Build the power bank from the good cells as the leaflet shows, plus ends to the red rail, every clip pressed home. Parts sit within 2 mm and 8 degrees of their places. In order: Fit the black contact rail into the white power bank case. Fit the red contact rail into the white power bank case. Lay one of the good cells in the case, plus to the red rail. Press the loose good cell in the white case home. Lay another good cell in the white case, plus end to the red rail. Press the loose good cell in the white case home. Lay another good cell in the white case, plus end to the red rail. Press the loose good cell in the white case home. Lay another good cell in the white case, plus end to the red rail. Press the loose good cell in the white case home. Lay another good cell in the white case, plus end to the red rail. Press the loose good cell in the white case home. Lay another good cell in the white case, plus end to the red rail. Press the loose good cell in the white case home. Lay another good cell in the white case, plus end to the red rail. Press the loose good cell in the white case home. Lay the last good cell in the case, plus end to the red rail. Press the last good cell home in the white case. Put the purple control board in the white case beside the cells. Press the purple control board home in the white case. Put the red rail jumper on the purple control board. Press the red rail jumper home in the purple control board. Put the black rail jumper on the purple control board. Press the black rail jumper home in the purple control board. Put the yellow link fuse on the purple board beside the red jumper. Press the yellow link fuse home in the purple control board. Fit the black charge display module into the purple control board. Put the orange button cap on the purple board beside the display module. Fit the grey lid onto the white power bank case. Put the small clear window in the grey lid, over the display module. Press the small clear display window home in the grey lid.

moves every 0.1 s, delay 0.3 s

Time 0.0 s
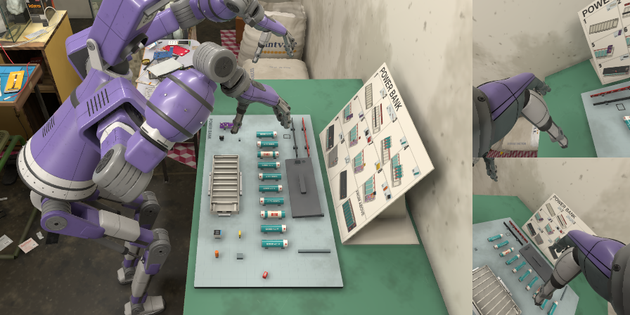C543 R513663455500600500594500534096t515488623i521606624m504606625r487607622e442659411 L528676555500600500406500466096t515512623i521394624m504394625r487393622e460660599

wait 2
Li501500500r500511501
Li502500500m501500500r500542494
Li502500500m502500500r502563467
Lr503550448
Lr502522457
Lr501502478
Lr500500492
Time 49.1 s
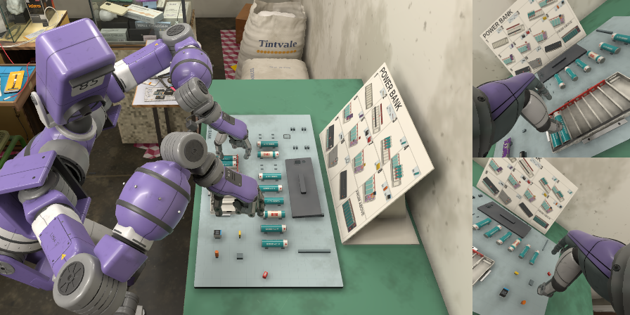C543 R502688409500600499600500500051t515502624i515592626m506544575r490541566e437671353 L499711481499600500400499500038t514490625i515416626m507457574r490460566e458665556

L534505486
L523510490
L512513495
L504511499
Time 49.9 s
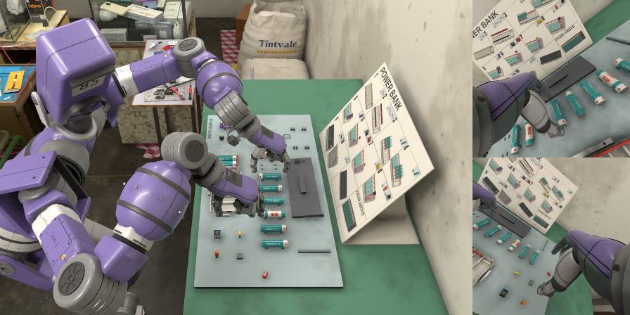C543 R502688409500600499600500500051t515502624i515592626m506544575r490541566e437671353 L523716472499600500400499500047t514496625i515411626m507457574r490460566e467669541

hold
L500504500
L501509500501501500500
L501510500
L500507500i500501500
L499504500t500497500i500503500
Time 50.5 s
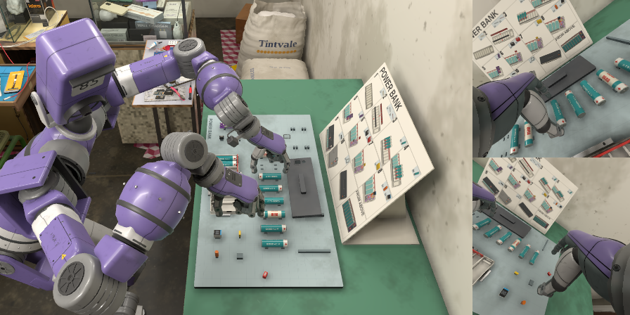C543 R502688409500600499600500500051t515502624i515592626m506544575r490541566e437671353 L523717472500600500400500500047t514496625i515411626m507457574r490460566e467670541

L500502500
Li500504500
Lt500498500i500504500
L500500500t500498500
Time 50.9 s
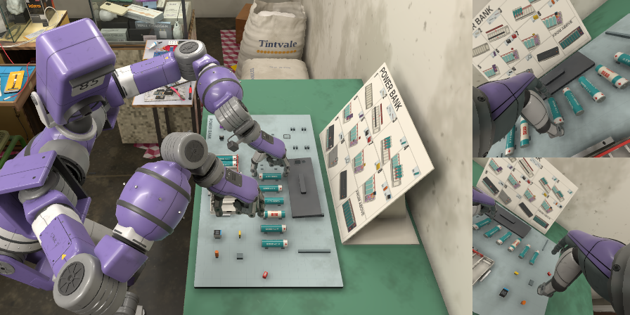C543 R502688409500600499600500500051t515502624i515592626m506544575r490541566e437671353 L523720472500600501400500501046t514495625i515412626m507457574r490460566e467671541

Lt500502500i501500500
Lt501496500i501505500m500500499r500500499
Lt501490500i501511500m500500497r500500497
Lt501486499i501514499
Lm500500497r500500497
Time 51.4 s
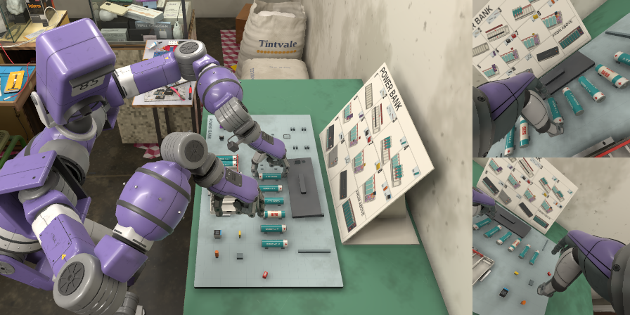C543 R502688409500600499600500500051t515502624i515592626m506544575r490541566e437671353 L523720472500600501400500501042t514493625i515415626m507457574r490460566e467671541

L500499500t501485499i501514498m500500497r500500497
L500492500m500500497r500500497
L499484500500502500500m500500497r500500497
L496479501500510500500m500500497r500499497
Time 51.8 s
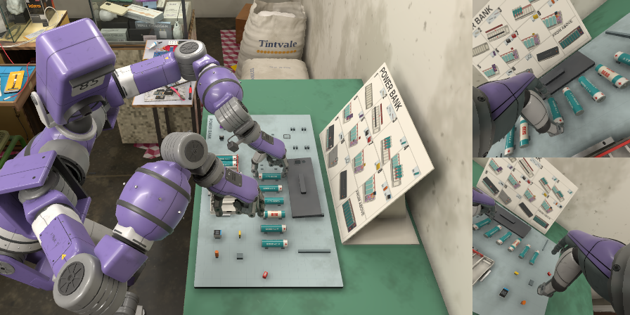C543 R502688409500600499600500500051t515502624i515592626m506544575r490541566e437671353 L523720472500600501400500501040t515492625i515417626m507457571r490460563e467671541

L493479502500520501500e492491515
L490486503500530502500t500485499m500500497r500499498e490498522
L487495503500538502500e491508523
L486500503501541502500m500499498r500499498e492513521
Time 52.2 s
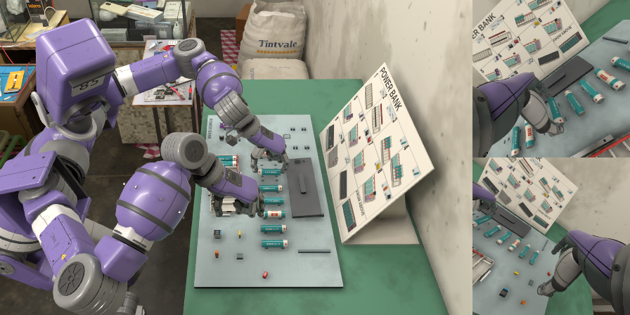C543 R502688409500600499600500500051t515502624i515592626m506544575r490541566e437671353 L522715472500600501400500507040t515492625i516418625m507457567r490459559e466669542

L486501503501542502500e495511513
L486500503501541502500
L486500502501541501500m500499499r500499499
L486501503501542501500
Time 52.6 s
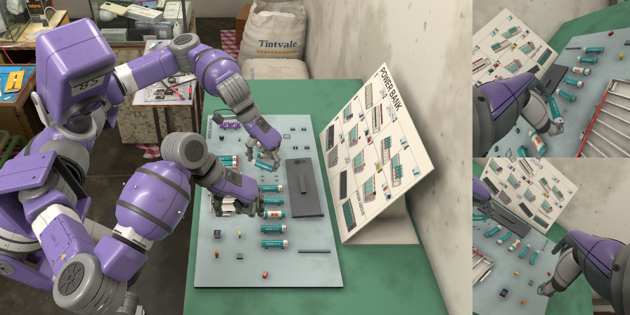C543 R502688409500600499600500500051t515502624i515592626m506544575r490541566e437671353 L518711473498600502413497550040t515492625i515417625m507456564r490458557e462671551

L486501503502541502500
L485500503502542501500
L485500502502542500500e508505485
L485501502502541500500e508501483
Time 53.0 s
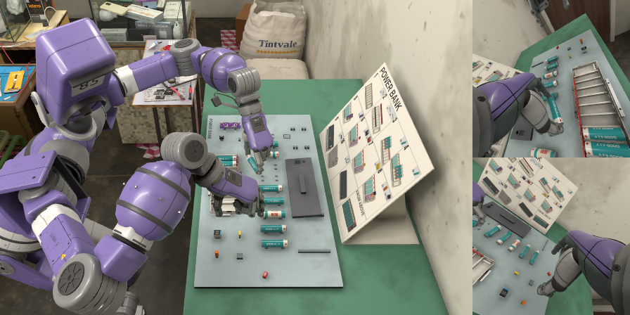C543 R502688409500600499600500500051t515502624i515592626m506544575r490541566e437671353 L511711474499600505458495591041t515492625i515417625m507455563r490457556e462676553

L485500503503541500500e510500478
L485500503503541500500e509500478
L485501503502542500500e508500478
L484501503502542499500e507500480
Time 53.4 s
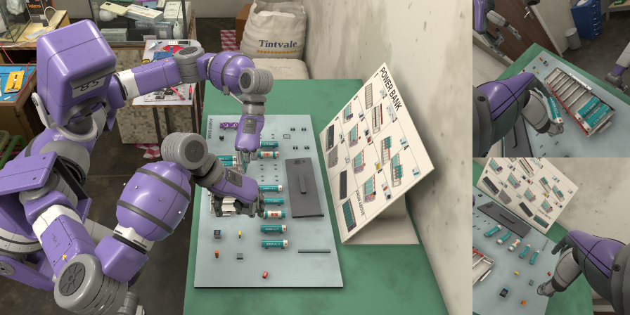C543 R502688409499600499600501500051t515502624i515592626m506544575r490541566e438671353 L504711475504600508527492596041t515492625i515417625m507455563r490457555e466679547

L485500503502542498500e505492482
L486500504502540498500e502482487
L487499503502536499500e500476490
L489502503501530499500e499480492
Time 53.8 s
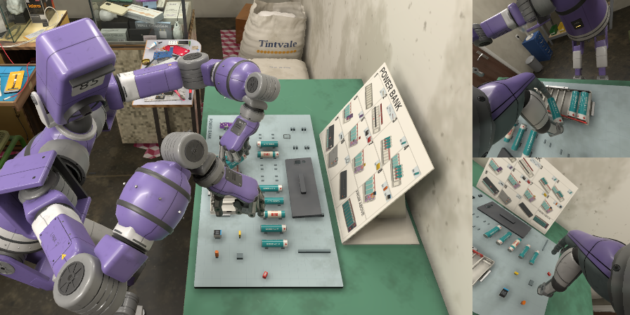C543 R502688409500600499600500500051t515502624i515592626m506544575r490541566e437671353 L499711476508599506572490568041t515492625i515417625m507455563r490457555e469679538

L492504502501523499500e498483495
L495507502501514500500e499492497
L497507501500507500500e500500500
L499505500e501501499
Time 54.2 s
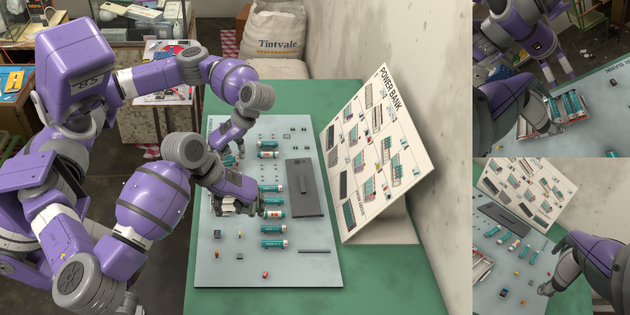C543 R502688409500600499600500500051t515502624i515592626m506544575r490541566e437670353 L493711477514599502597486518041t515492625i515417625m507455563r490457555e469671534

hold
hold
hold
hold
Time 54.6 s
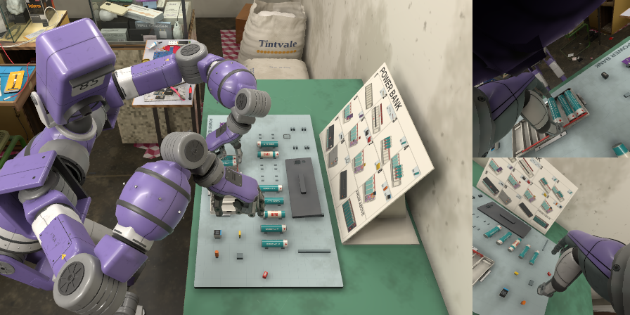C543 R502688409500600499600500500051t515502624i515592626m506544575r490541566e437671353 L491714478514599499599486499041t515492625i515417625m507455563r490457555e469669534

L500503501500499500500
L500506501500498500500
L500505501
L500504500
